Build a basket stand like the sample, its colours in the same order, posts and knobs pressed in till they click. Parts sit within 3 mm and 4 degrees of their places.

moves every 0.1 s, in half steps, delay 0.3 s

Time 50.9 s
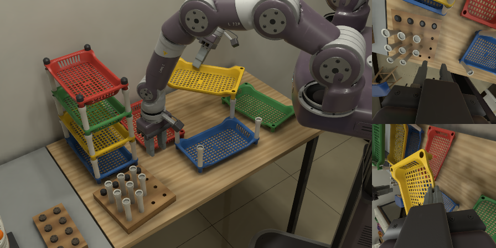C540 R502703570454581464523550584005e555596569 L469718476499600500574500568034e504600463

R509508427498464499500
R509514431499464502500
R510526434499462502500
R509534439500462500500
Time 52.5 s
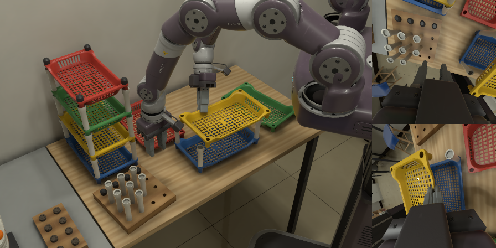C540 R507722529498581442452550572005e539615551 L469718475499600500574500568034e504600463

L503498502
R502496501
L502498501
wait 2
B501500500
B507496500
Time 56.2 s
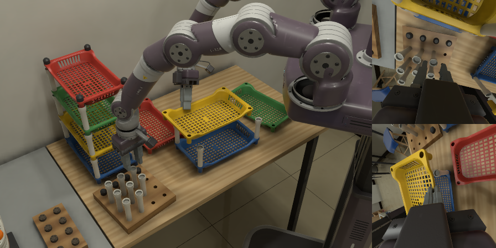C540 R492722534497581442452550572005e532619554 L450731473500600500574500568034e494619462

R534506510
R541508512499502497500
R539508513501502498500
R529506510
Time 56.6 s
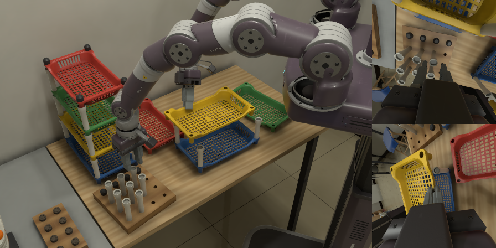C540 R495723535498581442452551572005e532619555 L450731473500600500574500568034e494619462

R513506505501500498500
R506510501
R503514499
R501516498
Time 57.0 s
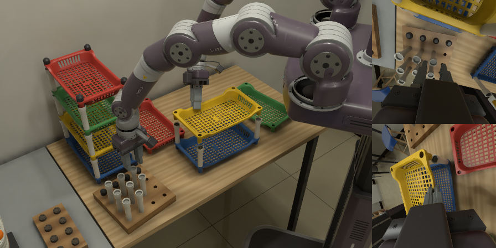C540 R501725537498581442453551572005e534618557 L450731473500600500574500568034e494619462

R503518499
R503518499 L503498499
R503518499
R503516499
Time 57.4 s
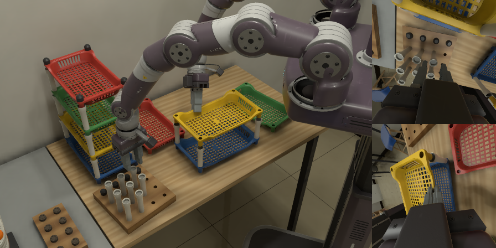C540 R501729537499581442454551572005e534621558 L450731473500600500574500568034e494619462

R502508501
hold
hold
hold
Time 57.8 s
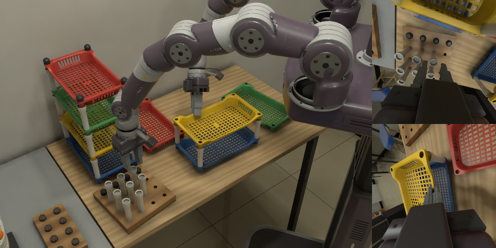C540 R501733537499581442454551572005e534625557 L450731473500600500574500568034e494619462

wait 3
R503498499500500500520 L502508501
L499520502
R502496501 L499536502
L500546500
L501540498
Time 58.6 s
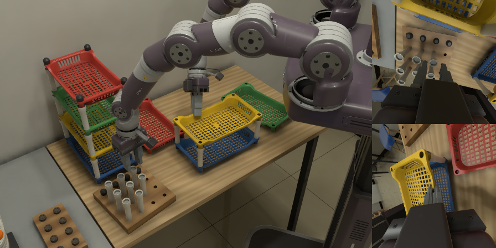C540 R501733537499581442453551572006e534626558 L450732473500600500574500568034e494620462

R504496500 L501526498500502500466
R503488506 L503512499
R505476516
R508462534500508500500
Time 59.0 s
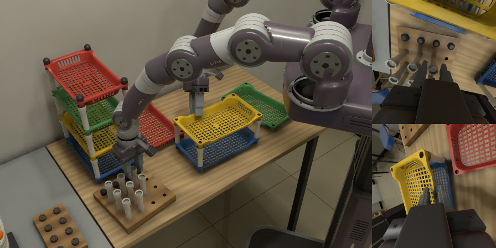C540 R501732537499581442454551572025e534625558 L450740474500600500574500568034e494630462

R514454552502518501500
R531462571503528502500
R549478585503534504500 L503498499
R562492590503538504500 L503488499
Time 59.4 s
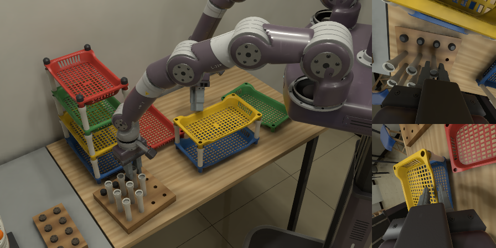C540 R502728541497581442455551574025e535621560 L450742474500600500574500567022e495632462

R567500588503538502500 L502474501
R574506581503538499500 L503458502
R580510577503538499500 L510452506
R585512573502538501500 L525446521
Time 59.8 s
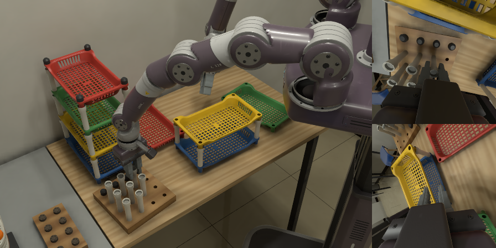C540 R511723558481582446473548583025e545612572 L450741473500600500574500567021e495631462

R588512568502538501500 L541444537
R590508564503538499500 L554440551
R591504563503538499500 L563438559
R594508558501538498500 L568438563
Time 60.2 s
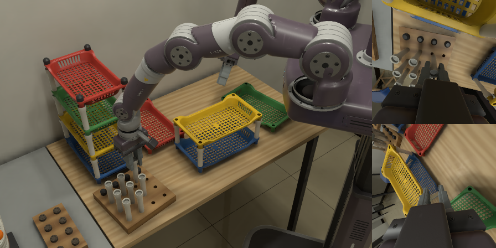C540 R528724574467582454497548588025e561611583 L452732476500600500574500567021e494619464

R596518550501538498500 L568442566
R595534540500540500500 L568446571
R592550531498540499500 L564450573
R589562521498538499500 L552454582
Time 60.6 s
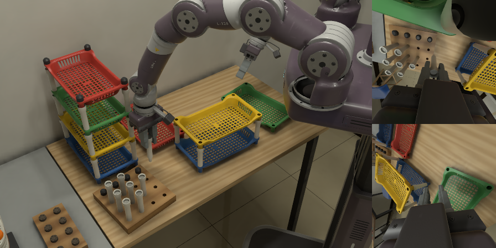C540 R547726587455582466521547585025e579611591 L464719488499600500574501567021e500603473

R584568513498538499500 L541456590
R577570509498536499500 L533468592
R568568506500534500500 L527482586
R550552501500526500500 L519494564
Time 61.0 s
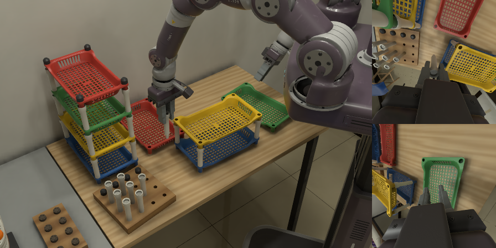C540 R566736594447582478544549575025e598620594 L477708504499600499574501567021e509592483

R531532497500516500500 L513502537
R515514497 L506502517
R505504498501502498500
hold
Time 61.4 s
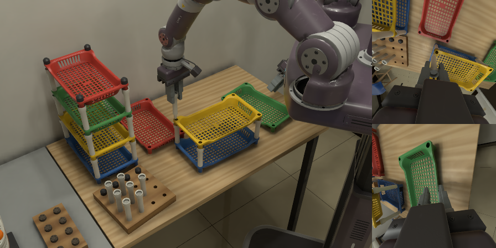C540 R580749596442581490560551562025e611634591 L482704522500600499574501567021e515592492

hold
hold
hold
hold
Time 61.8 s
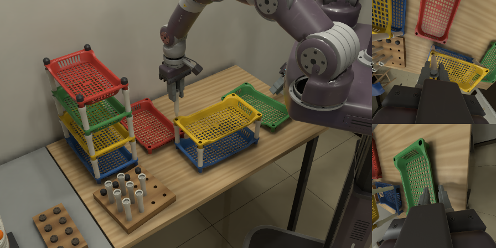C540 R581751596442581492562550560025e613636590 L483704525500600500574500567021e516594494

hold
hold
hold
R500498496 L501498494
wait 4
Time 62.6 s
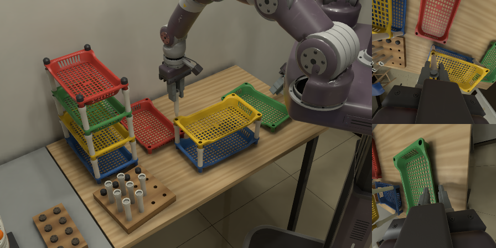C540 R581751595442581492562550560025e613636590 L483704524500600500574500567021e516593493

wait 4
L499504497
L498512495
L498520495
L499524497
L501528498
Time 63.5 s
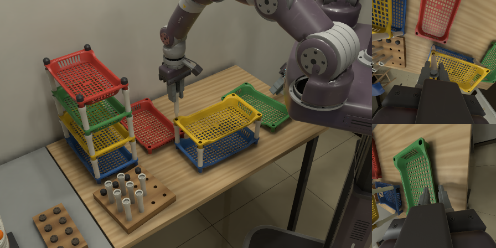C540 R581751595442581492562550560025e613636590 L483705524500600499574500567021e515594493

L502528497
L503522495
L506518494
L508520491
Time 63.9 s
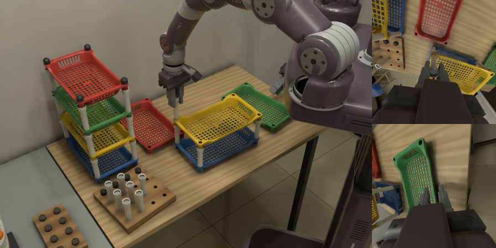C540 R581751595442581492562550560025e613636590 L482711524500600499574500567021e514598494

L509526489
L508526491
hold
hold
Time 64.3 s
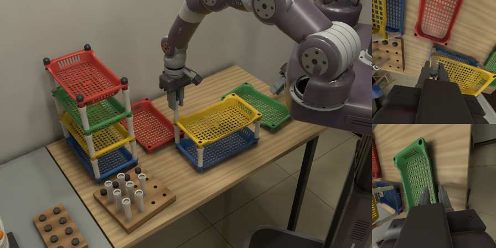C540 R582751595442581492562550560025e613636590 L482713524499600501574501567022e514600494

L506512494
L503500495499500497512
L502496497
hold
hold
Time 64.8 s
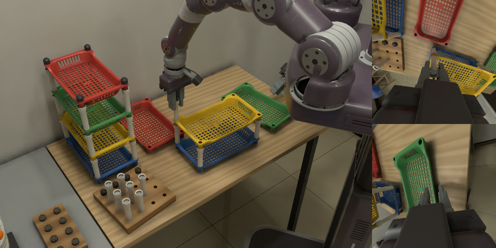C540 R582751595442581492562550560025e613636590 L483713524499600500574501567022e514600494

L502494497
R501498498 L501484498
L499470497
L498450495501498503500
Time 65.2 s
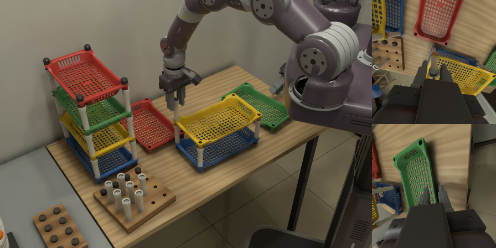C540 R581751595442581492562550560025e613636590 L483713524500600500574500567034e514600494

L494436485502498508500
L480434461503498515500
L467444433504496521500
L451464415505496524500
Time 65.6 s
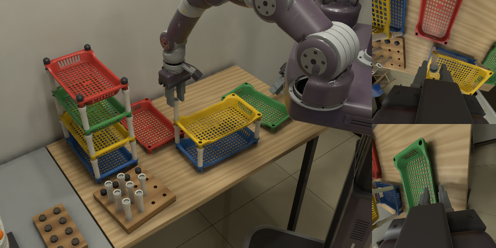C540 R581751596442581492562550560025e613636590 L482707523499600500574501567034e515594493

L444488409506498522500
L438520415505498519500
L438546423504498514500
L439562429505498507500
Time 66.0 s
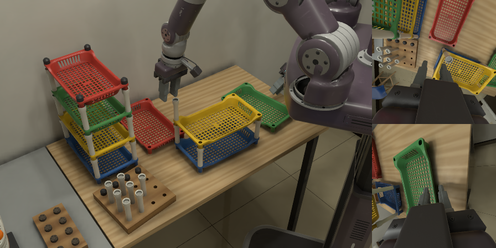C540 R581751595442581492562550560025e613636590 L476695512485599504572508569034e516581484

L441566430503500502500
L446562433503502499500
L454556435503502495500
L457556434505502491500
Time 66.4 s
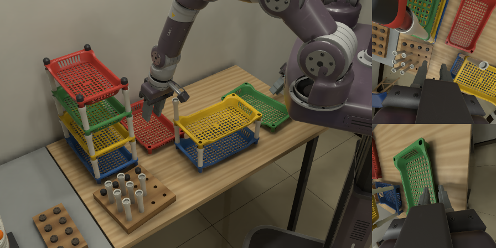C540 R581751595442581492562550560025e613636590 L463703495476597508570512570034e508587475

L457562430505504487500
L456564427503504486500
L457562430503502490500
L463550443500502496500
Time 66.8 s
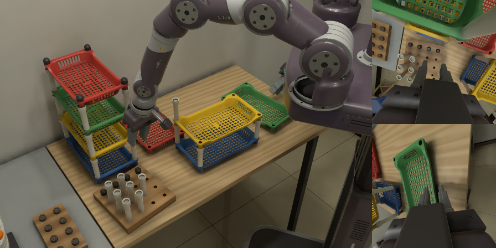C540 R581751595442581492562550560025e613636590 L453716482480597511571507570034e497599465

L476534461
L488518477500500500500
hold
hold
